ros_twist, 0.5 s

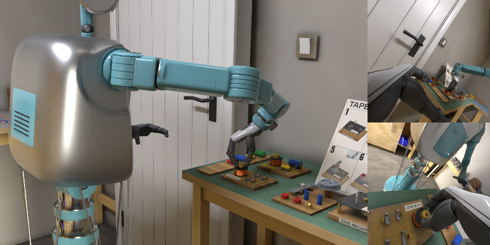R 466 -282 874, 1 -2 -100, -57 82 -2, 16, tips 14 31 124, 25 61 125, 6 62 125. L 363 85 901, -14 -98 -14, -97 17 -20, 96, tips 15 12 123, 21 -106 124, 4 -106 125. Base. Camera -603 -1310 1342, 61 76 -22, 78 -62 0

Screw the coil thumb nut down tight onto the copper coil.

right_twist: {linear: {x: 0.003, y: 0.000, z: 0.001}, angular: {x: 0.01, y: -0.02, z: -1.87}}
right_gripper: {position: 0.002}
right_thumb: {thumb_x: 0.000, thumb_y: 0.000, thumb_z: 0.000}
right_index: {index_x: 0.000, index_y: 0.000, index_z: 0.000}
right_middle: {middle_x: 0.000, middle_y: 0.000, middle_z: 0.000}
left_twist: {linear: {x: 0.000, y: 0.000, z: 0.000}, angular: {x: 0.00, y: 0.00, z: 0.00}}
left_gripper: {position: 0.096}
left_thumb: {thumb_x: 0.000, thumb_y: 0.000, thumb_z: 0.000}
left_index: {index_x: 0.000, index_y: 0.000, index_z: 0.000}
left_middle: {middle_x: 0.000, middle_y: 0.000, middle_z: 0.000}
cmd_vel: {linear: {x: 0.000, y: 0.000}, angular: {z: 0.000}}
